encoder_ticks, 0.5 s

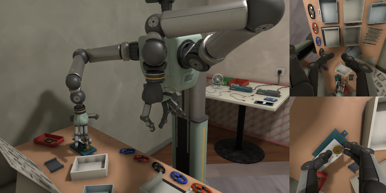R joints 88 45 -109 108 -72 -7 95, 470 -234 99, -1 -1 -100, 54 84 -2, 30, tips 0 -24 144, 23 21 146, 0 24 147, -23 91 139. L joints 144 60 -131 127 -82 24 -30, 414 323 345, 1 1 -100, 100 0 1, 18, tips 0 18 145, 23 -103 129, 0 -17 147, -23 -103 129. Torso joints 811. Base. Camera 814 805 645, -57 -76 -30, -79 61 -5
3047,2559,811,3272,1231,1964,3124,30,0,-24,144,23,21,146,0,24,147,-23,91,139,3691,2725,560,3496,1119,2320,1709,18,0,18,145,23,-103,129,0,-17,147,-23,-103,129,811,0,0,2048

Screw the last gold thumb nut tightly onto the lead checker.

3102,2532,732,3278,1283,1987,2398,32,0,-25,145,23,23,147,0,23,146,-23,102,129,3691,2725,559,3496,1120,2319,1709,18,0,19,144,23,-102,128,0,-18,146,-23,-102,128,811,0,0,2048
